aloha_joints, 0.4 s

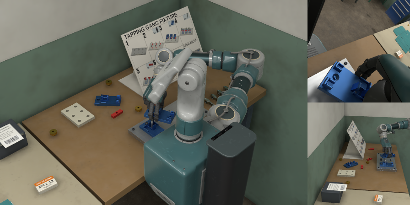R joints 99 71 -100 107 129 -80 -84, 405 -219 105, 1 2 -100, -43 90 1, 53, tips 15 12 124, 24 79 126, 7 79 126, -10 42 56, -22 41 51. Torso joints 600. Base. Camera -507 644 1159, 57 -53 -62, -68 -73 0
[1.724, 1.238, -1.753, 1.876, 2.255, -1.398, -1.462, 0.55, 0.015, 0.012, 0.124, 0.024, 0.079, 0.126, 0.007, 0.079, 0.126, -0.010, 0.042, 0.056, -0.022, 0.041, 0.051, 0.600, 0.000, 0.000, 0.000]

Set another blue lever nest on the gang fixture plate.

[1.717, 1.447, -1.756, 1.854, 2.199, -1.287, -1.301, 0.40, 0.015, 0.032, 0.122, 0.023, 0.070, 0.125, 0.006, 0.068, 0.123, -0.010, 0.042, 0.056, -0.021, 0.041, 0.051, 0.599, 0.000, 0.000, 0.000]
